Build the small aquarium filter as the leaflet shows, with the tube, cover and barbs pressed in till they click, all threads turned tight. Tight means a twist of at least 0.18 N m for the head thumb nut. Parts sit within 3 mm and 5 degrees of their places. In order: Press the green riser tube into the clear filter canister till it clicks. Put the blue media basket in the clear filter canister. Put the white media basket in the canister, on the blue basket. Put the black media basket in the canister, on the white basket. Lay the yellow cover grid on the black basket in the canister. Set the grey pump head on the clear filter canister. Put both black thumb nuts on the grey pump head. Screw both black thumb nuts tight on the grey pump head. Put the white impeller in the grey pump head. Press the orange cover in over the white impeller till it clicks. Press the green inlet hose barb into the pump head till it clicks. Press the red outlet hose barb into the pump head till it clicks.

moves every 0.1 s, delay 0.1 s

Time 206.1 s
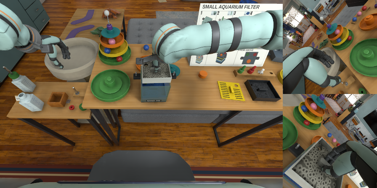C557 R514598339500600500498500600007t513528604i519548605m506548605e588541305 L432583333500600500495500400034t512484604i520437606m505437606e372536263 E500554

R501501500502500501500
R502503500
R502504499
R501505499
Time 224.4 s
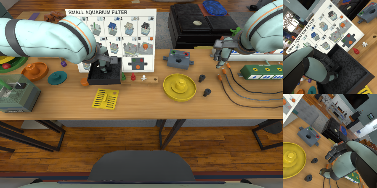C557 R566584332500600501526499597024t512521604i520557605m505558605e623531268 L462588330500600500500500400007t512472604i519452605m505453605e386539286 E500554

L448492502500499501500
L454495502500498501500
L462498502
L472499501
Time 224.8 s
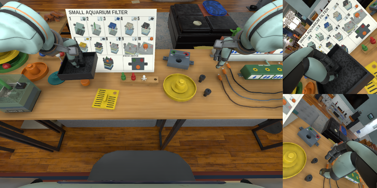C557 R566584332500600501526499597024t512521604i520557605m505558605e624531268 L440584332500600500502500400007t512472604i519452605m505453605e375537269 E500554

L481500500
L490500500
hold
hold
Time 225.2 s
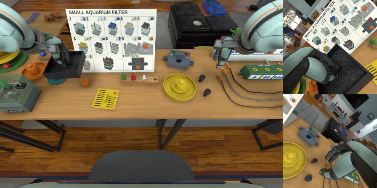C557 R566584332500600501526499597024t512521604i520557605m505558605e623531268 L433584333500600500502500400007t512472604i519452605m505453605e373536264 E500554

hold
hold
L501501498
L502501498
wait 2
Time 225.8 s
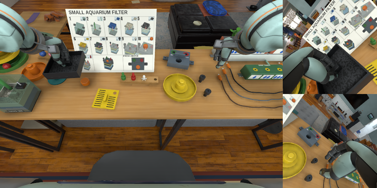C557 R566584332500600501526499597024t512521604i520557605m505558605e623531268 L433584332500600500502500400007t512472604i519452605m505453605e373536264 E500554

hold
B502503500
Lt500485495m500509496 B506512500
B512526501
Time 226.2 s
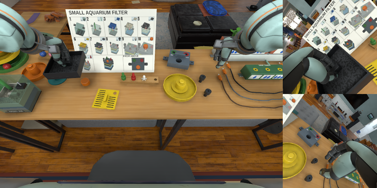C557 R566584332500600501526499597024t512521604i520557605m505558605e621531269 L433583333499600500502500400007t512472604i519452605m505453605e371536265 E500554

B517538501
B521547501
B523551501
B524551501
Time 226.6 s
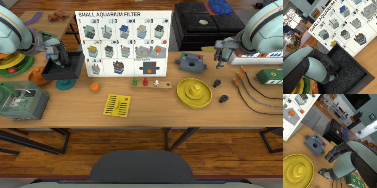C558 R566584328500600500526500597024t512521604i520557605m505558605e624529259 L433584328500600499503499400007t512472604i519452605m506453605e372534255 E500554

L503495488 B522547501
B519539501
B513528501
B507514501
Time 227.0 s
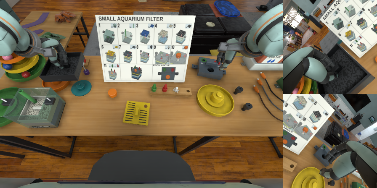C558 R567582327501600501526499597024t512521604i520557605m505558605e627529259 L434584327500600500502500400007t512472604i519452605m506453605e375534256 E500554

hold
hold
Li500506498m499510495
hold
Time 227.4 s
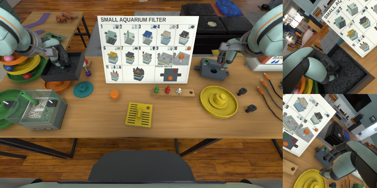C558 R567583327500600501526499597024t512521604i520557605m505558605e623529259 L433583327499600500502500400007t512472604i520453605m506453605e371534256 E500554

hold
hold
hold
hold
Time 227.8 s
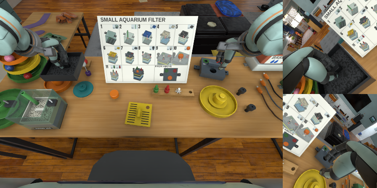C558 R567583327501600500526499597024t512521604i520557605m505558605e625529260 L433584328500600500502500400007t512473604i521453605m507453605e373534256 E500554

hold
R502501496 L501500495
L492500491t502484495
L482498486
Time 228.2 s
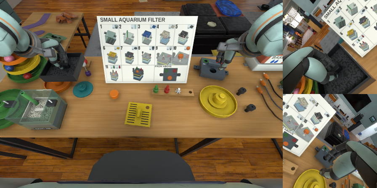C558 R566583327500600501526499597024t512521604i520557605m505558605e624529260 L431583326500600500502500400007t512473604i521453605m507453605e371533253 E500554

L472495481
L466492476500501500500
L463491472
L461493471501501500500
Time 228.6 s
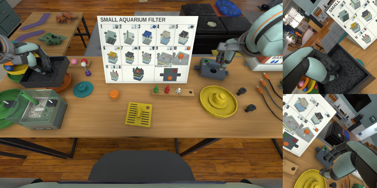C558 R566583327500600500526499597024t512521604i520557605m505558605e625529260 L418581317500600500501500400007t513473605i521453605m507453605e370527232 E500554

L460498471501501500500
L462505473
L468518478500501501500
L475528483500502501500
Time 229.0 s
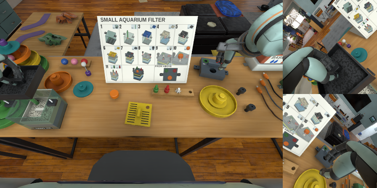C557 R566583327500600501526499597024t512521604i520557605m505558605e624529261 L402583307500600502500502400007t513473605i521453605m507453605e375520212 E500554

L485531489i498505498m498510494
L494529494
L498523497
L499516497
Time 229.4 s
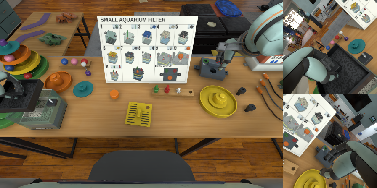C557 R566583327500600500526499597024t512521604i520557605m505558605e624529260 L399596304500600502499502400007t514473605i520453605m507454604e375520212 E500554

L500509497
hold
hold
hold
